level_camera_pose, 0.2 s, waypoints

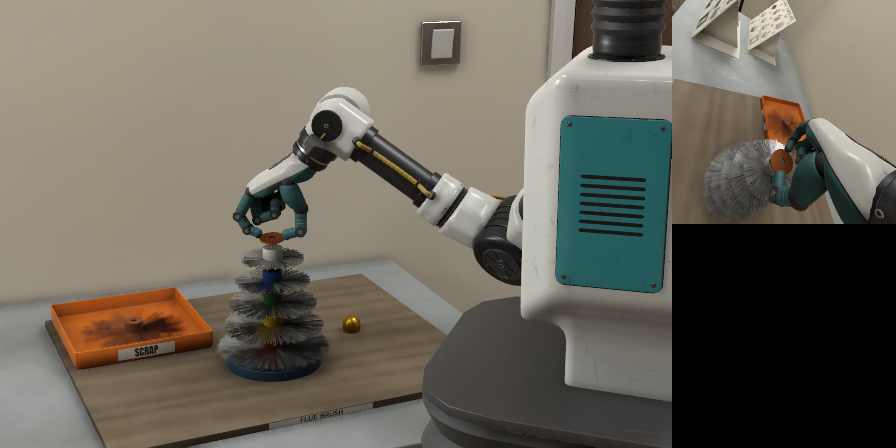R -95 498 1533, 0 100 0, -98 0 20, 18, tips 17 23 107, 18 68 108, 6 45 62, -10 43 56, -22 41 51. Base. Camera 1468, 0 29 96, 100 0 0
R476624633500600500402500520018t500500500i500500500m500500500r500500500l500500500 B500500500

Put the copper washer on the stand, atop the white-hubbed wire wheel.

R476625633500600500402500520003t500509496i502489495l500500501
